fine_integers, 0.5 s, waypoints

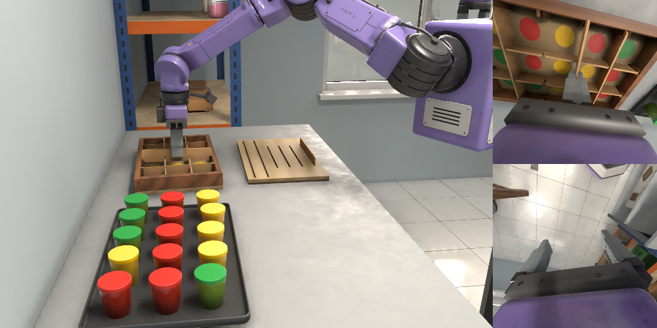R 382 -398 301, 0 0 -100, 0 100 0, 94. L 492 579 57, 1 3 -100, -93 38 0, 2. Base. Camera -524 1014 425, 79 -50 -35, -53 -85 -1
38247,-39782,30141,-14,31406,0,9400,49165,57896,5743,-17399,25863,330,178,0,0,0

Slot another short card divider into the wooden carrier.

38275,-39801,30126,-21,31410,3,9400,49232,58028,4208,-17475,26084,75,0,16,0,1
